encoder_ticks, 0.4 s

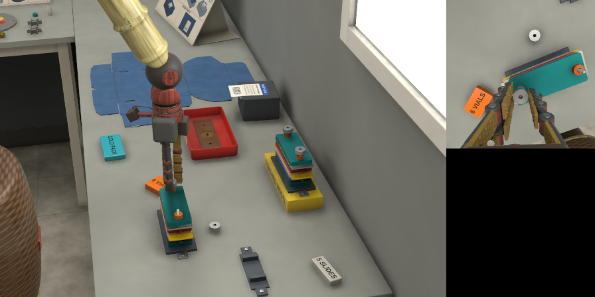R joints -10 13 41 98 -1 27 30, 510 82 112, 0 -1 -100, -33 -94 1, 24. Torso joints 292. Base. Camera 361 -1373 1059, 16 84 -51, 98 -19 -1
1936,2192,2519,3168,2038,2358,2387,24,292,0,0,2048

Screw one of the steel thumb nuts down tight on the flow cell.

1938,2192,2520,3167,2048,2358,2990,19,292,0,0,2048
